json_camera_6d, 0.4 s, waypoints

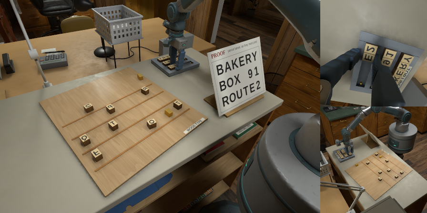R 67 -215 980, -4 74 67, -55 -57 61, 35. Base. Camera 514, 3 -75 -66
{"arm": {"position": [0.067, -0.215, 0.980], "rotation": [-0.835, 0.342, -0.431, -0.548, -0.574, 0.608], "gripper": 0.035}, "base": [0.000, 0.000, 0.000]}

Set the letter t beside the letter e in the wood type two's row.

{"arm": {"position": [0.068, -0.227, 0.969], "rotation": [-0.836, 0.338, -0.432, -0.547, -0.576, 0.607], "gripper": 0.041}, "base": [0.000, 0.000, 0.000]}
